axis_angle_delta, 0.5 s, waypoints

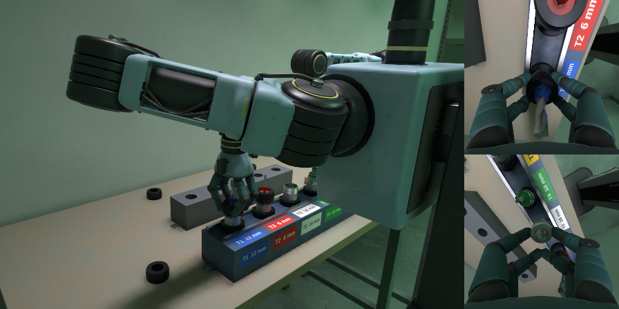R 329 -121 229, -1 -1 -100, -88 48 0, 25, tips 18 -21 130, 19 20 131, -19 5 127, -19 -5 126. L 333 121 137, 0 0 -100, -99 -15 0, 26, tips 21 20 129, 19 -22 130, -19 -21 130, -19 22 130. Base. Camera -195 601 490, 71 -64 -31, -66 -75 2

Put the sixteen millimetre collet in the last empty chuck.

right position: 0.4 2.7 -4.7; rotation: 0.66 -0.25 0.71 0.8; gripper: 1.1; thumb: 0.0 1.9 -0.7; index: 0.0 -2.9 -1.3; middle: 0.0 -1.4 -0.8; ring: 0.0 1.5 -0.8
left position: -0.1 0.0 0.1; rotation: 0.02 0.07 -1.00 1.7; gripper: 1.1; thumb: -0.2 -2.7 -1.3; index: 0.2 4.3 -2.9; middle: 0.2 4.3 -2.9; ring: 0.2 -4.4 -3.0
base: 0.0 0.1 0.0
